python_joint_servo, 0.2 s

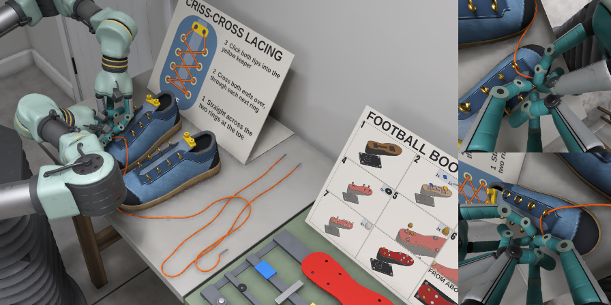R joints 97 12 -96 131 -161 91 75, 432 103 89, 56 46 -69, -67 -25 -70, 8, tips 0 24 111, 6 3 145, -5 2 145. L joints 102 37 -94 102 -93 99 -117, 444 113 91, -22 -26 -94, -83 -45 32, 21, tips 0 -28 100, 11 -7 146, -12 -7 146. Torso joints 202. Base. Camera 461 -954 1000, 18 69 -70, 97 -26 0
right.servo_j([1.701, 0.210, -1.674, 2.285, -2.816, 1.589, 1.306])
right.gripper.move(0.008)
right.move_thumb(0.000, 0.024, 0.111)
right.move_index(0.006, 0.003, 0.145)
right.move_middle(-0.005, 0.002, 0.145)
left.servo_j([1.772, 0.642, -1.645, 1.772, -1.618, 1.733, -2.050])
left.gripper.move(0.021)
left.move_thumb(0.000, -0.028, 0.100)
left.move_index(0.011, -0.007, 0.146)
left.move_middle(-0.012, -0.007, 0.146)
torso.move(0.202)
base.move(0.000, 0.000, 0.000)

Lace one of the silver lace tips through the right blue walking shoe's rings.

right.gripper.move(0.018)
right.move_index(-0.012, -0.004, 0.134)
right.move_middle(0.015, 0.002, 0.133)
left.servo_j([1.780, 0.644, -1.642, 1.774, -1.614, 1.740, -2.051])
left.move_thumb(0.000, -0.028, 0.101)
left.move_index(0.012, -0.007, 0.146)
left.move_middle(-0.012, -0.008, 0.146)
